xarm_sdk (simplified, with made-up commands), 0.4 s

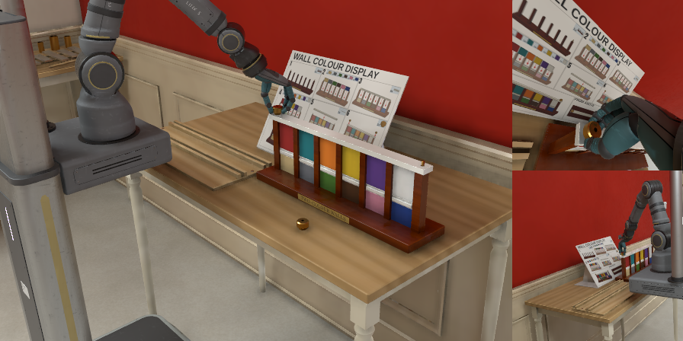R 421 -216 967, 0 0 -100, 83 -55 0, 17, tips 11 24 104, 21 54 106, 4 53 105. Base. Camera -529 -1346 1461, 56 72 -41, 78 -63 -5
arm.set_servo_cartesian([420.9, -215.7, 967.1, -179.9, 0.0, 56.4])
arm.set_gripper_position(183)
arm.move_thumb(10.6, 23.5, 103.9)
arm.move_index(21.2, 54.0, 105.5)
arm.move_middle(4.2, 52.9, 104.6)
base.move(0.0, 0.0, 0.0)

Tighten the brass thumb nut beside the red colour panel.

arm.set_servo_cartesian([422.3, -215.2, 967.9, -180.2, 0.3, 31.6])
arm.set_gripper_position(26)
arm.move_thumb(18.6, 54.5, 89.9)
arm.move_index(17.6, 36.4, 98.7)
arm.move_middle(4.7, 39.5, 97.8)
base.move(0.0, 0.1, 0.0)
